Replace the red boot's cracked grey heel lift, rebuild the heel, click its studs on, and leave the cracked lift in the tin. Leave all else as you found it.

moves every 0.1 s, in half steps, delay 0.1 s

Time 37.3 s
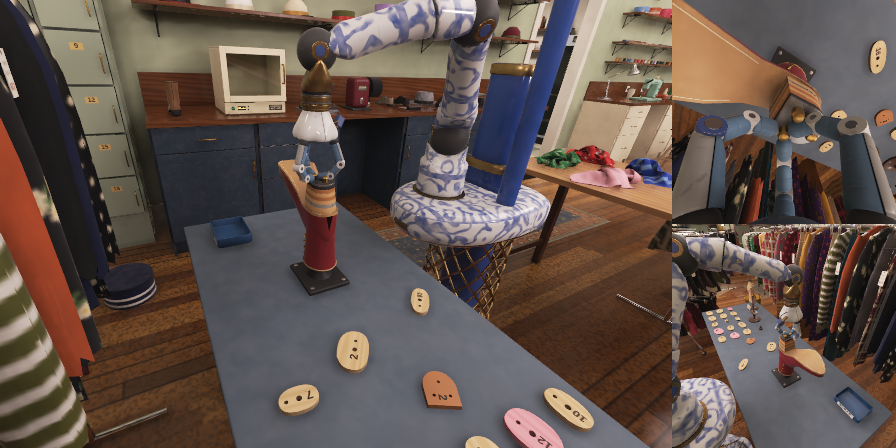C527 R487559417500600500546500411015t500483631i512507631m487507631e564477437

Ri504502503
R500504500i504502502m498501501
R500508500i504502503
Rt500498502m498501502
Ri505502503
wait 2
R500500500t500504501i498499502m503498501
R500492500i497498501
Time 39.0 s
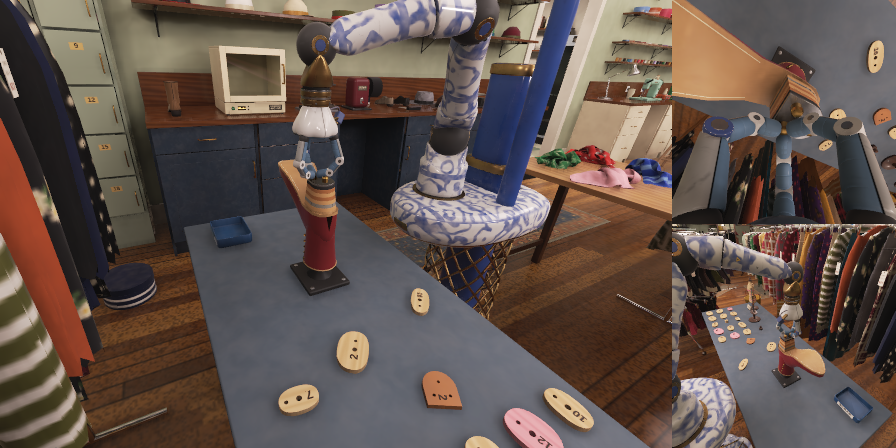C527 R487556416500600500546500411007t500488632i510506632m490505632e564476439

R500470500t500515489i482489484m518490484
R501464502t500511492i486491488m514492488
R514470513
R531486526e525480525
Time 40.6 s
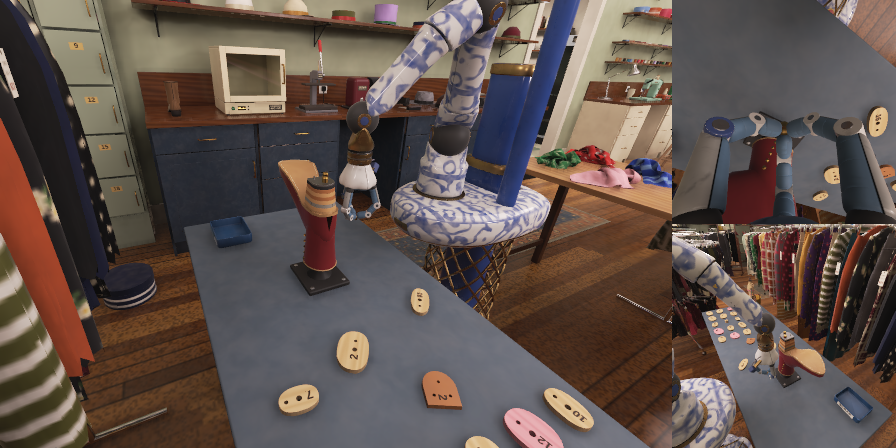C527 R514597439500600500546500411007t500488633i510506632m491506632e565474442

R501604502e430552457
R500588500499500503500
R500564500
R498538501
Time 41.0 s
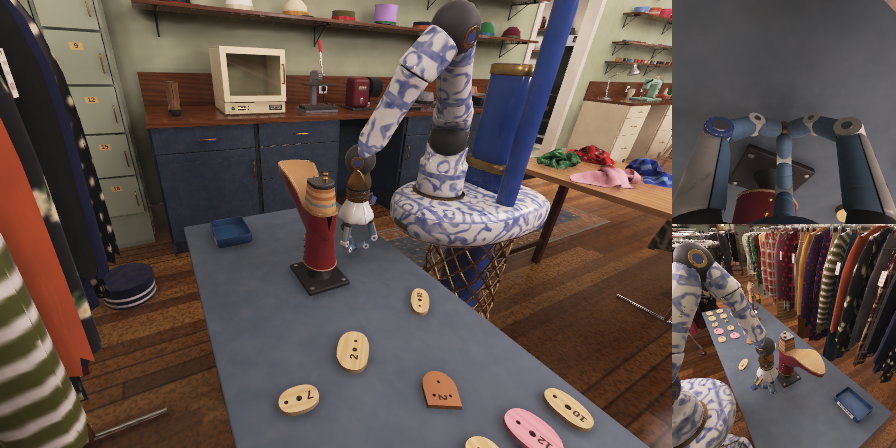C527 R514619440500600500546500411007t500488633i510506632m491506632e551484434

R500518500
hold
hold
hold
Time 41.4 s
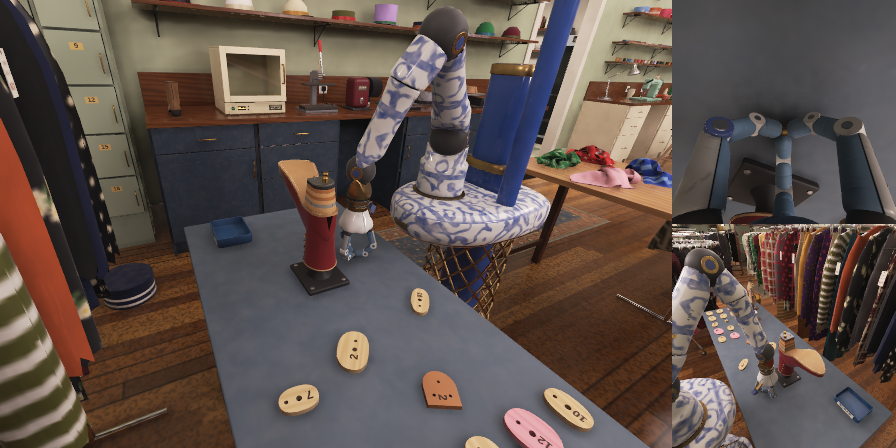C527 R514621440499600500546500411007t500489632i511506632m490505632e550485435

R499504498t500508495i489494492m511494492
R499502498t500499500i499500500m501500500
R499500498i500501500m499500500
Rt500498500i501501500m498501500
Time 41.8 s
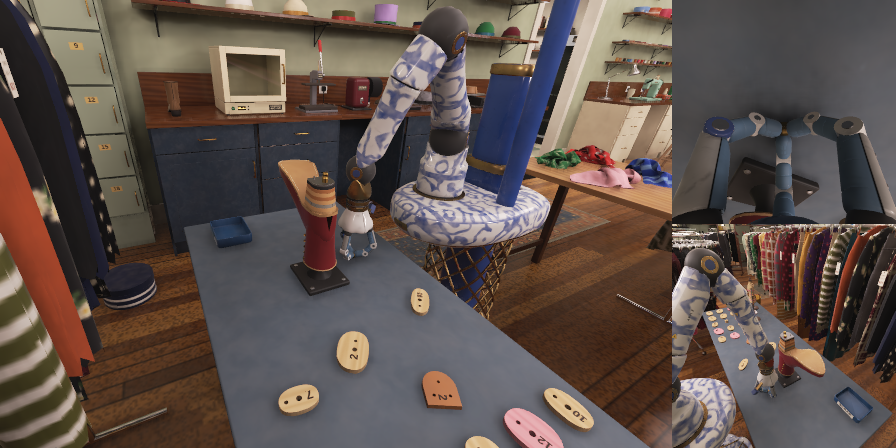C527 R514621440500600500546500411008t500488632i511506632m490505632e550485435

R499500498t500498500i502501500m498501500
R499498498t500497500i503501500m497502500
Rt500496500i504502500m496502500
R500496500
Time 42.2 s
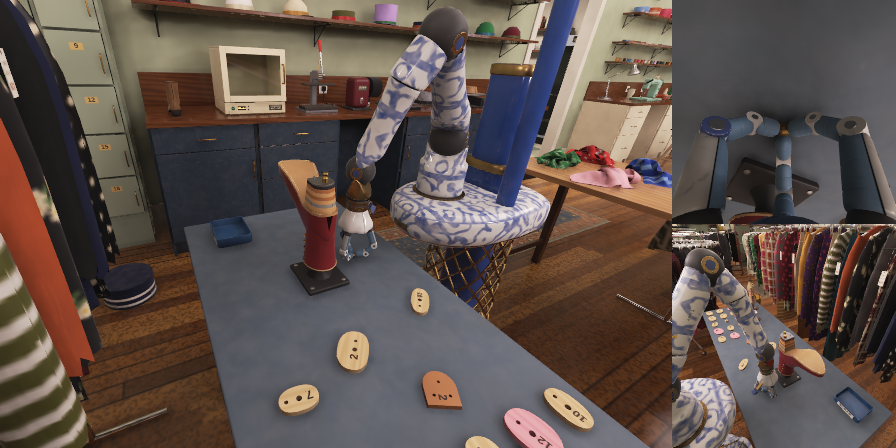C527 R514621440500600500546500411013t500485632i513507632m487506632e550485435

R500488500i502501501m498502501
R500474500
R499442498
R499410498e572454522
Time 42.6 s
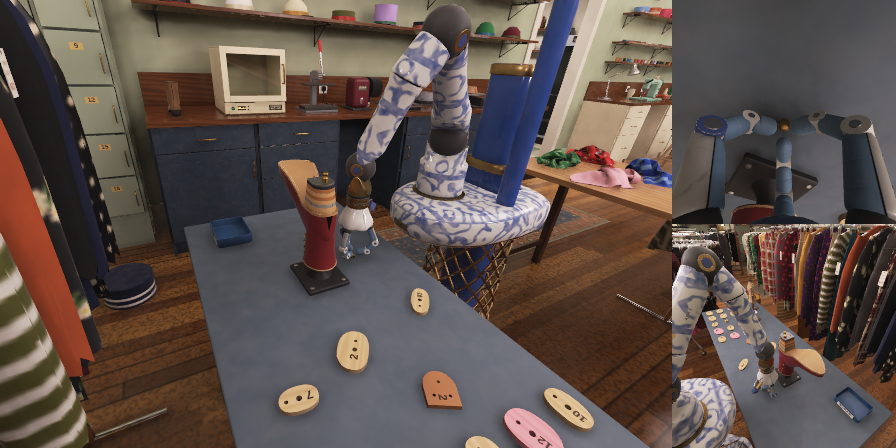C527 R514617440500600500546500411019t500483632i515509632m485508632e555481437

R501386497e583448538
R497374495501500497500t500499501e580446556
R494370494e569450569
R491370491e556458574
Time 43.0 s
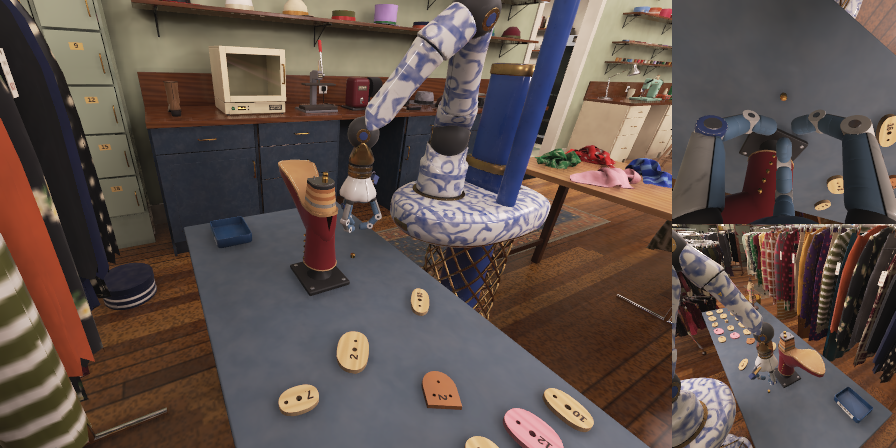C527 R513592439500600499546499411020t500482632i516509632m485509632e572469449

R485370486e539466570
R478374480e523476558
R467386470e508492523
R456402458
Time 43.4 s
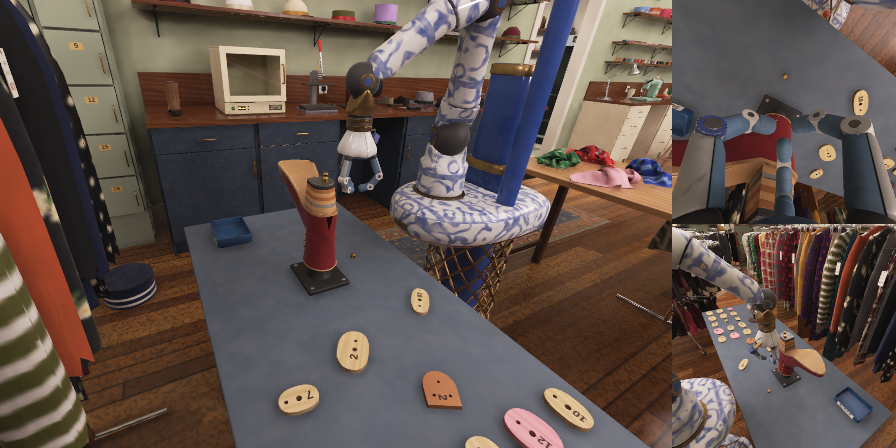C527 R509565435500600499546500411020t500482633i516509632m485509632e577464461

R443426443
R433452434
R441482444e465538426
R456506458
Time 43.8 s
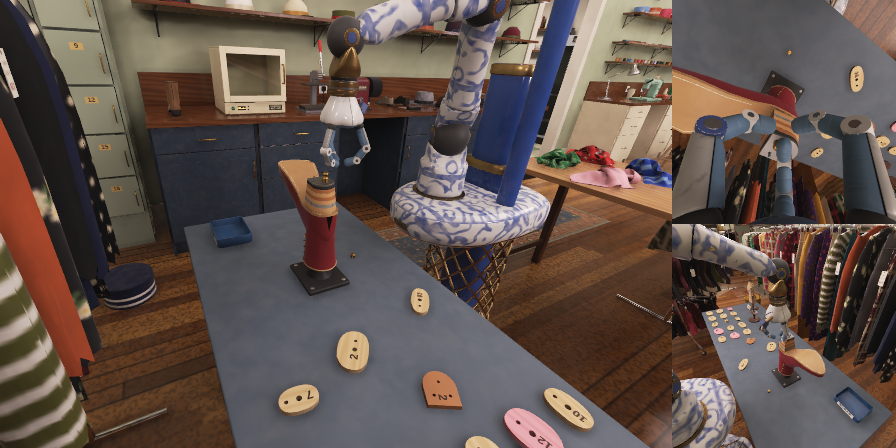C527 R497551424500600500546500411020t500482633i516509632m485509632e571470447

R478526478
R493538492
R499526498
R500508500
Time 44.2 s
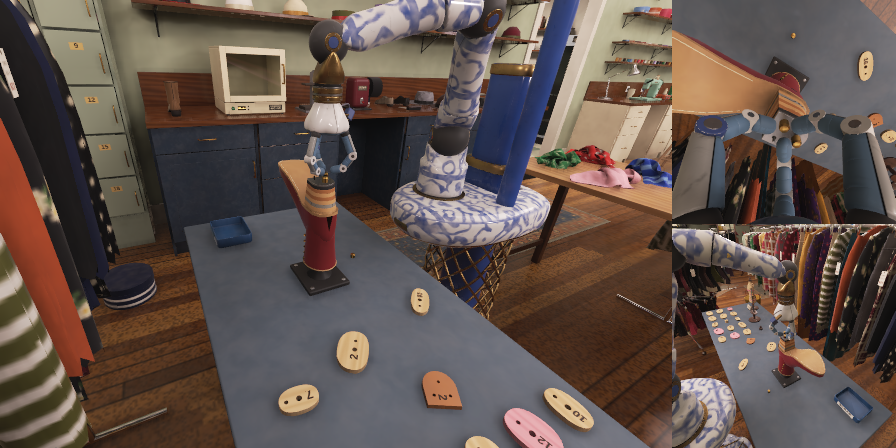C527 R493557420501600500546500411020t500482633i516509632m485509632e568473442

hold
hold
Rt500503500i498499500m502499500
Rt500505500i496498500m504498500
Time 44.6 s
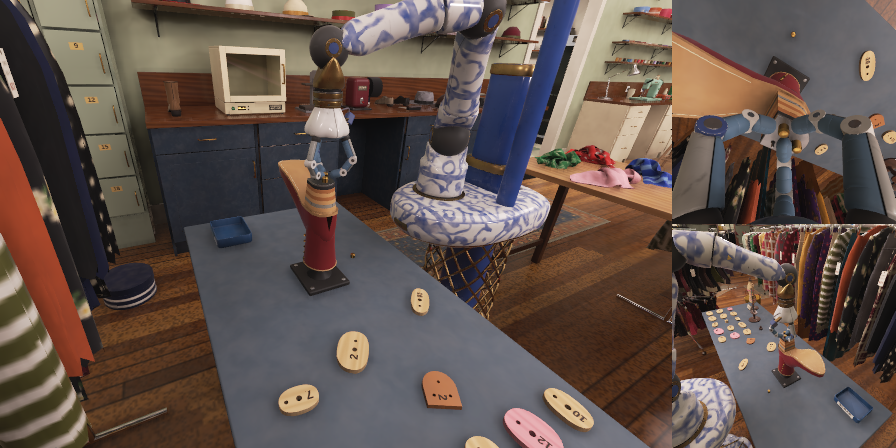C527 R493557420500600500546500411020t500482633i516509632m485509632e569473442

Rt500505500i496498500
Rt500505500i496498500m504498500
Rt500502500i496498500m504497500
Rt500500499i499500499m500500499
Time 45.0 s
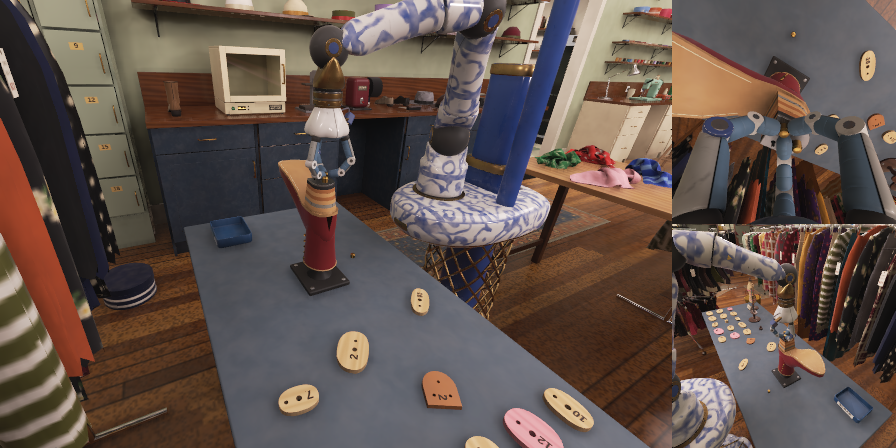C527 R493557420500600500546500411010t500486633i511506633m489506633e569473442

Rt500506495i492495493m508495493
Rt500513490i484491486m516491486
Rt500517487i480488481m520488481
R500494500t500515489m519489483
R500486500
R500482500t500515488m519489482
R501478502
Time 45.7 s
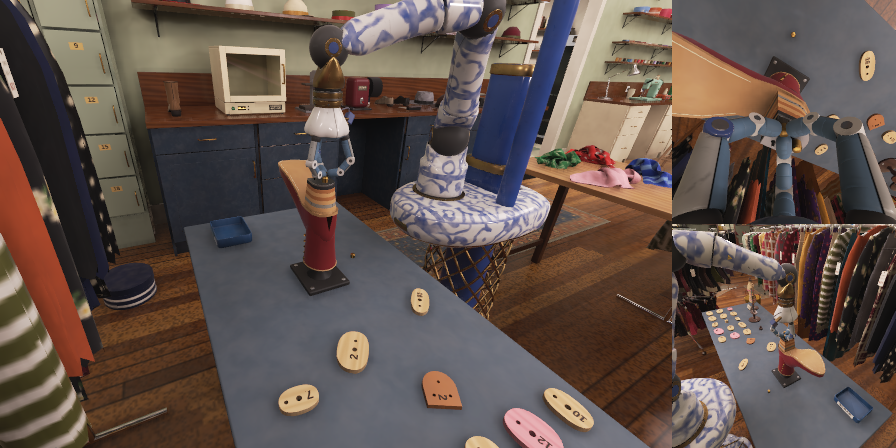C527 R493556420500600500546500411007t500488632i510506632m490506632e569473443

R500472500
R503462501
R515468506e517490514
R531484510
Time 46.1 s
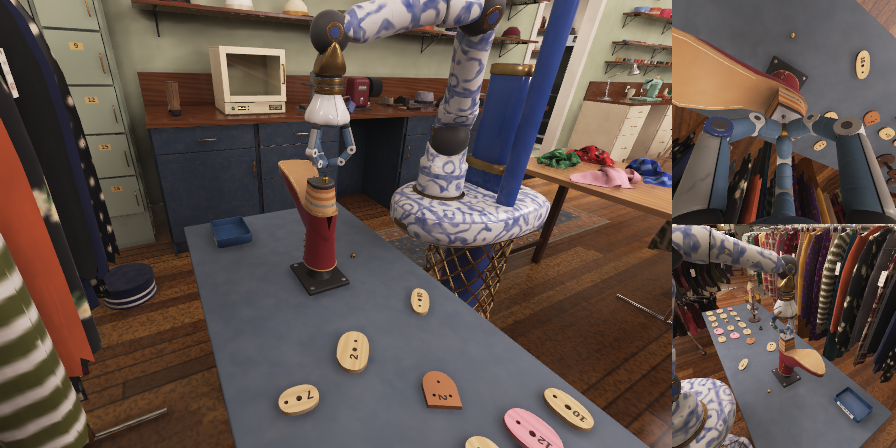C527 R493549420500600500546500411007t500488632i510506632m490506632e571471446

R557518516
R575552522
R579580522
R571600520e524492519
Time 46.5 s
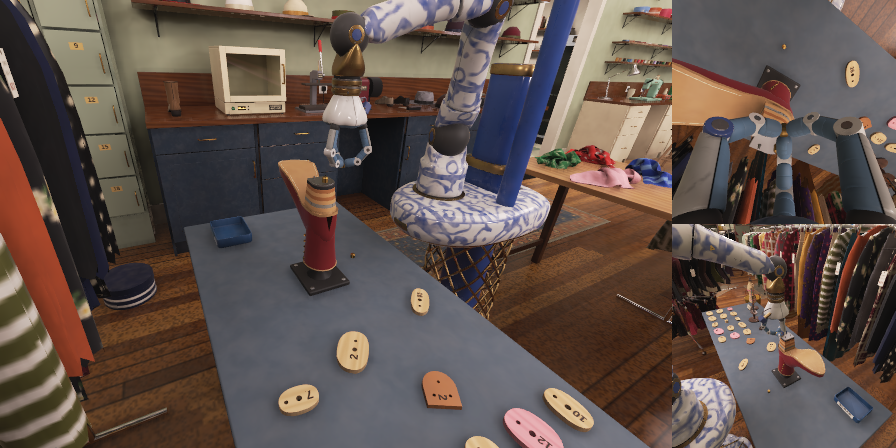C527 R506556423500600500546500411007t500488632i510506632m490506632e578466455

R554614515e513506481
R540620510e497518454
R527624508e483530436
R519628505e469540428
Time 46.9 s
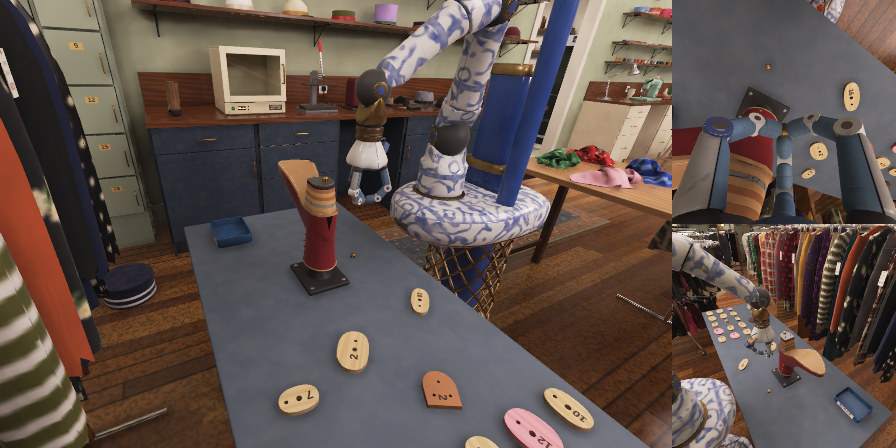C527 R518581426500600500546500411007t500489632i510506632m490506632e578470447

R511628503e454548427
R506626503e441554432
R504616503498500501500e435554445
R500600500e435550458
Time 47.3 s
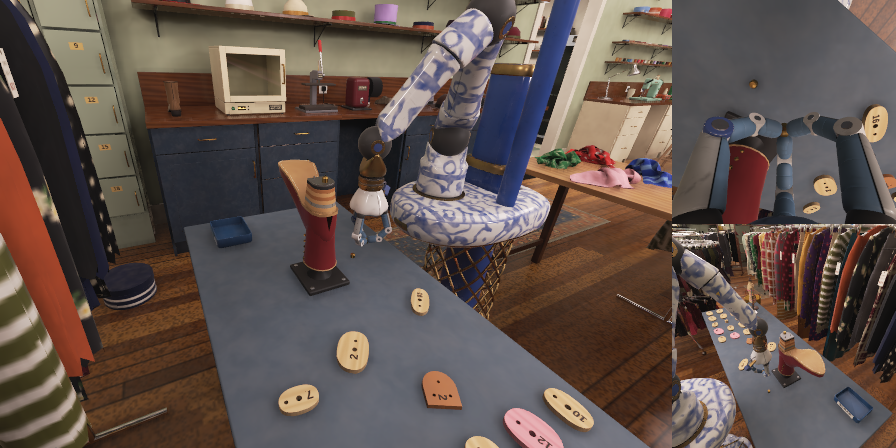C527 R520609427501600501546500411007t500489631i510506632m490506632e566481432

R500570500
R499542498
R499518498
hold
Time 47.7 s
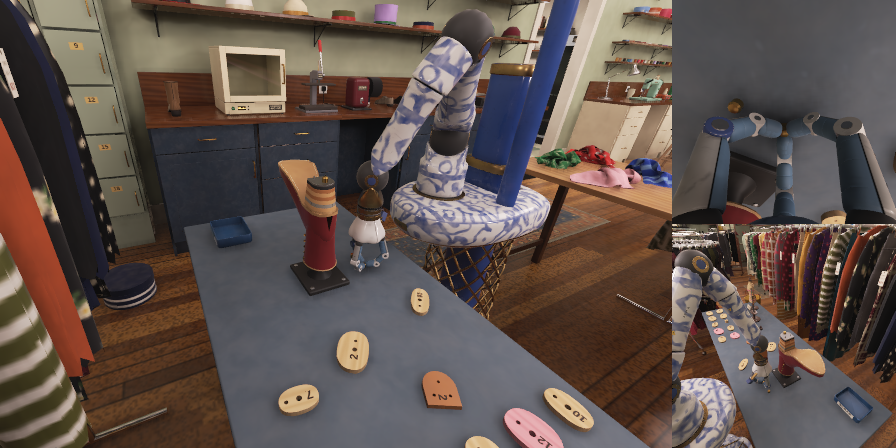C527 R521622428500600500546500411008t500489631i510506632m490506632e559487428

hold
R499502498t500508495i489493492m511493492
R499500498t500500499i499500500m501500500
Rt500499500i501500500m499500500
Rt500498500i501501500m499501500
Rt500498500i502501500m498501500
R499498498t500497500i502502500m498502500
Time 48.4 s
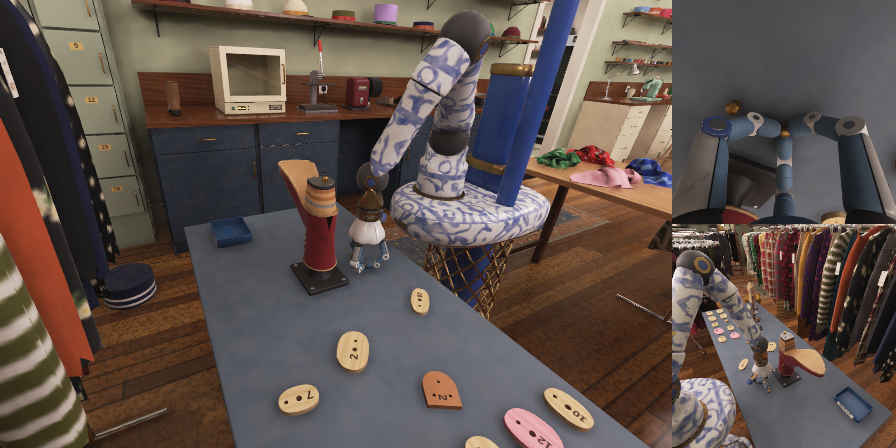C527 R521622427500600500546500411011t500486631i512507632m489507632e559487428

Rt500496500i503502500m497502500
R500496500t500498501
R498488501t500498501m498501500
R500474500t500499501
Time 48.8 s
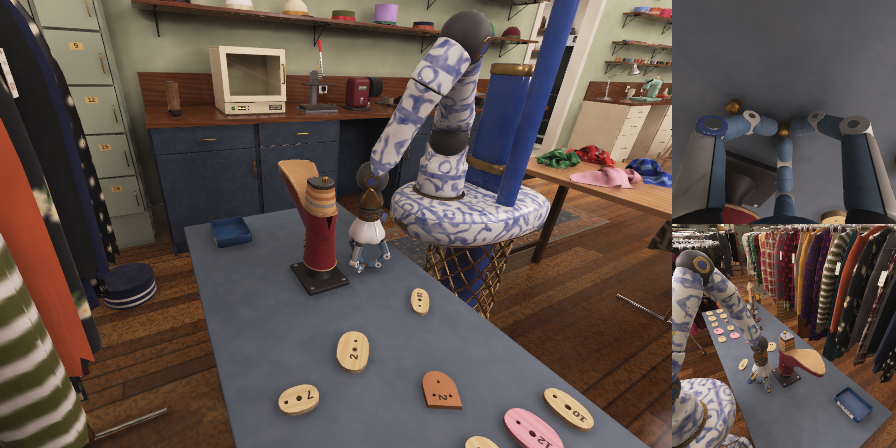C527 R520621427500600500546500411018t500483632i515509632m486509632e559486429

R500442500
R499410498
R499388498m499500500e570448548
R495376496e569448558
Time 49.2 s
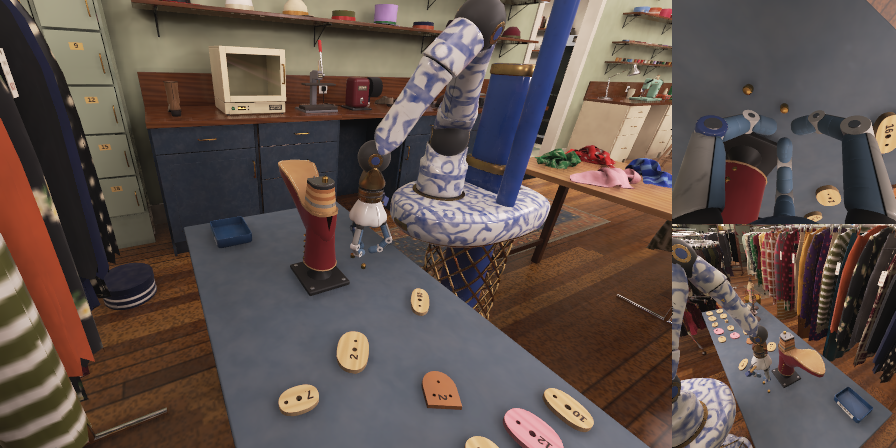C527 R520603427500600499546499411019t500482632i515509632m485509632e570477437

R490372494e555452565
R483372491e538460568
R474374487e523470558
R465378483e509482541
